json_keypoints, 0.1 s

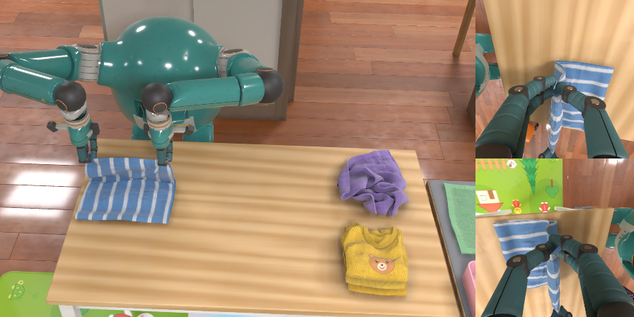R 497 -145 894, -18 0 -98, -98 0 18, 0, tips 0 -5 145, 12 -1 145, -12 4 147. L 496 58 895, -16 0 -99, 99 1 -16, 0, tips 0 9 146, 12 -4 147, -12 -7 147. Base. Camera 1665 271 1993, -73 -1 -68, -3 100 2
{"right": {"points": [518.0, -144.4, 1012.1, 506.8, -144.5, 892.2, 487.1, -144.6, 895.7], "thumb": [0.0, -5.2, 145.1], "index": [11.5, -0.8, 145.2], "middle": [-11.5, 4.1, 146.9]}, "left": {"points": [515.3, 58.2, 1013.0, 505.6, 58.3, 893.0, 485.9, 58.1, 896.3], "thumb": [0.0, 9.3, 145.7], "index": [11.5, -4.2, 146.6], "middle": [-11.5, -6.8, 147.3]}, "base": [0.0, 0.0, 0.000]}

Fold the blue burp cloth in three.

{"right": {"points": [543.2, -145.6, 991.1, 526.3, -145.9, 871.8, 506.8, -145.9, 876.3], "thumb": [0.0, 3.9, 140.7], "index": [11.5, -5.0, 143.1], "middle": [-11.5, -4.3, 143.5]}, "left": {"points": [541.4, 57.4, 993.0, 525.6, 58.4, 873.6, 506.1, 58.2, 877.9], "thumb": [0.0, -2.2, 140.8], "index": [11.5, 3.3, 143.4], "middle": [-11.5, 3.0, 143.2]}, "base": [0.1, 0.0, 0.000]}
